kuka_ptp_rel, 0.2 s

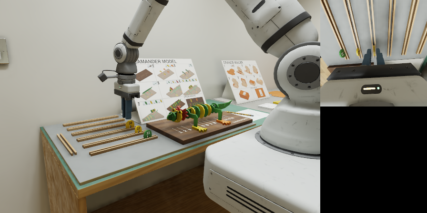R joints -16 37 105 0 37 -73, 568 145 71, 1 0 -100, 100 -2 1, 14. Torso joints 546. Base. Camera -97 521 293, 76 -61 -24, -62 -78 2

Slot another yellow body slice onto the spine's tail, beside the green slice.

PTP_REL {A1 -0.04, A2 1.62, A3 -0.13, A4 0.00, A5 -1.48, A6 0.04}
